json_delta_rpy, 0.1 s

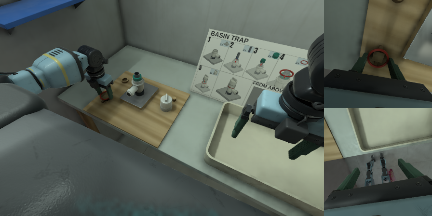R 352 -97 1105, 0 0 -100, 0 -100 0, 110. L 474 520 878, 1 0 -100, 0 -100 0, 58. Base. Head 26 50. Camera 100 34 1426, 58 28 -76, 43 -90 0

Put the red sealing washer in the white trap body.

{"left": {"position": {"x": 1.6, "y": -1.9, "z": 16.9}, "grip": 0.43}}
